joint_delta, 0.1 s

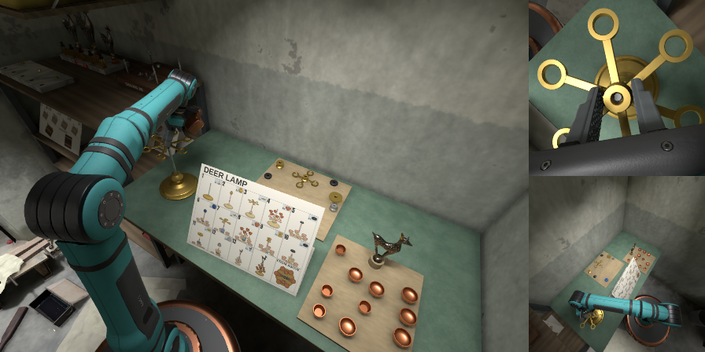R joints -8 3 92 22 99 58, 616 166 245, -29 33 -90, 75 66 0, 31. Camera -76 -372 805, 72 16 -67, 24 -97 2

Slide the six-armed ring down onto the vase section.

R500500503500497498489
